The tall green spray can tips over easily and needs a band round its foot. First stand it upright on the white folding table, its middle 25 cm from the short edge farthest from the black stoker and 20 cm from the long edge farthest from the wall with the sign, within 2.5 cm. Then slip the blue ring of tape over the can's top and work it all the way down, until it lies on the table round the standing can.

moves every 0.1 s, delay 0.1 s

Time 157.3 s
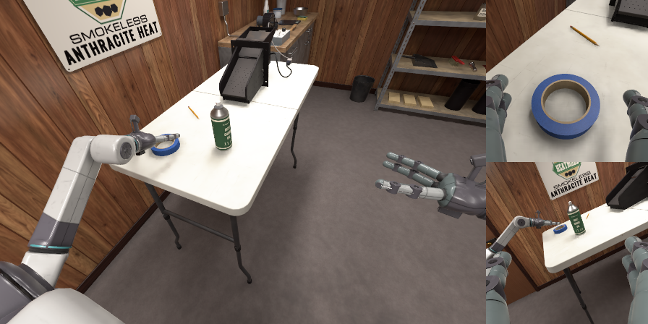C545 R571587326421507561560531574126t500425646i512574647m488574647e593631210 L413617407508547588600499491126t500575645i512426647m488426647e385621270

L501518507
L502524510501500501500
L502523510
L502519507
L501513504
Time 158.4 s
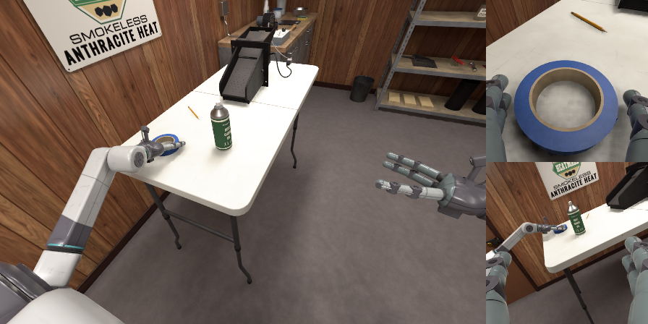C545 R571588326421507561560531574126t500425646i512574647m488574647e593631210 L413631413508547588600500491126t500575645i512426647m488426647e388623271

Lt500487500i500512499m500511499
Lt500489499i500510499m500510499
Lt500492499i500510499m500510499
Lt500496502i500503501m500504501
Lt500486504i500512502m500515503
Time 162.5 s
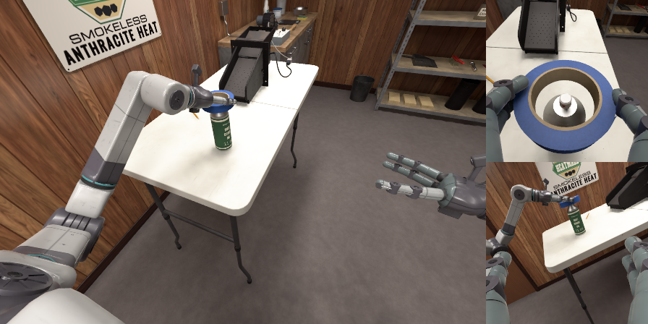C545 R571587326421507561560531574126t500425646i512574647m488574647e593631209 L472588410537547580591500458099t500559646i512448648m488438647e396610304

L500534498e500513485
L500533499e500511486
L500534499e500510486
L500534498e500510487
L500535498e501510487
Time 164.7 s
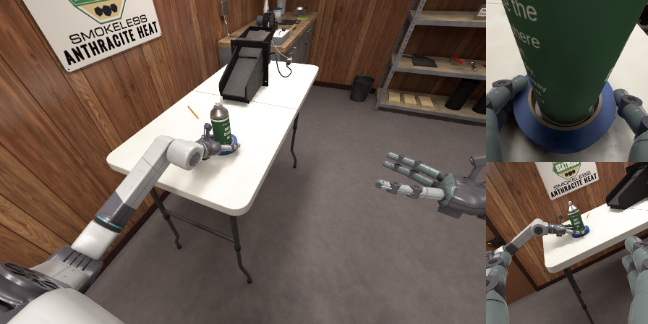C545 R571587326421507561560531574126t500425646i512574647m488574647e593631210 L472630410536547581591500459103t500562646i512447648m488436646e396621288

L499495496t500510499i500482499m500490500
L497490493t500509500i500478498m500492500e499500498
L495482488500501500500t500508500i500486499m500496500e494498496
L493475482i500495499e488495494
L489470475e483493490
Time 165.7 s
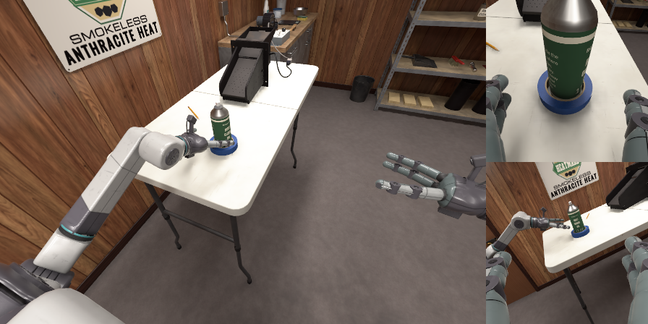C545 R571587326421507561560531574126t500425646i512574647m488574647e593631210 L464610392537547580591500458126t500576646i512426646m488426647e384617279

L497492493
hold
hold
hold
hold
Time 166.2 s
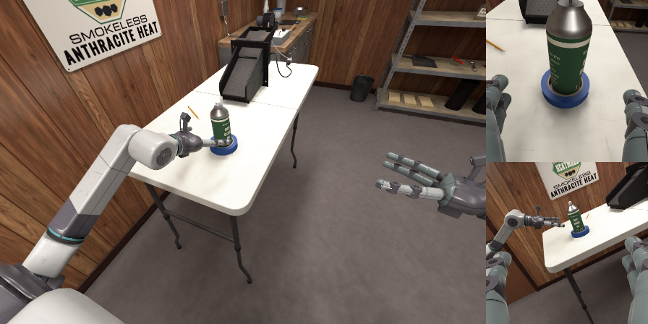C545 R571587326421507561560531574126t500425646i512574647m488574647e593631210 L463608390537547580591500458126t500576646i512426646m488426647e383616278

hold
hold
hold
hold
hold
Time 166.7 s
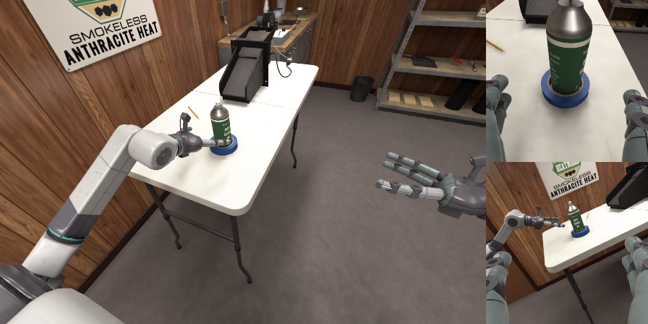C545 R571587326421507561560531574126t500425646i512574647m488574647e593631210 L463608390537547580591500458126t500576646i512426646m488426647e383616278

done
